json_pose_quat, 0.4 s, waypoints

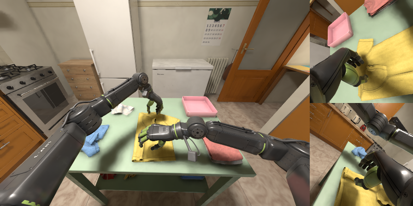R 367 40 890, 4 45 -89, 6 89 45, 36, tips 15 21 124, 21 73 125, 4 73 125, -13 73 121, -28 75 109. L 596 22 889, -4 19 -98, -21 96 20, 37, tips 15 -21 124, 21 -72 126, 4 -73 126, -12 -73 122, -28 -75 109. Base. Camera 111 1 1307, 81 2 -58, 2 -100 0
{"right": {"position": [0.367, 0.040, 0.890], "rotation": [0.014, 0.034, 0.972, 0.233], "gripper": 0.036, "thumb": [0.015, 0.021, 0.124], "index": [0.021, 0.073, 0.125], "middle": [0.004, 0.073, 0.125], "ring": [-0.013, 0.073, 0.121], "little": [-0.028, 0.075, 0.109]}, "left": {"position": [0.596, 0.022, 0.889], "rotation": [0.008, 0.109, -0.989, -0.099], "gripper": 0.037, "thumb": [0.015, -0.021, 0.124], "index": [0.021, -0.072, 0.126], "middle": [0.004, -0.073, 0.126], "ring": [-0.012, -0.073, 0.122], "little": [-0.028, -0.075, 0.109]}, "base": [0.000, 0.000, 0.000]}

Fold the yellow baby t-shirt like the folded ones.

{"right": {"position": [0.368, 0.028, 0.911], "rotation": [0.016, 0.047, 0.983, 0.177], "index": [0.021, 0.072, 0.125], "little": [-0.027, 0.074, 0.109]}, "left": {"position": [0.590, 0.033, 0.908], "rotation": [0.005, 0.121, -0.992, -0.046], "thumb": [0.015, -0.020, 0.124], "index": [0.021, -0.073, 0.126], "ring": [-0.013, -0.073, 0.122]}}
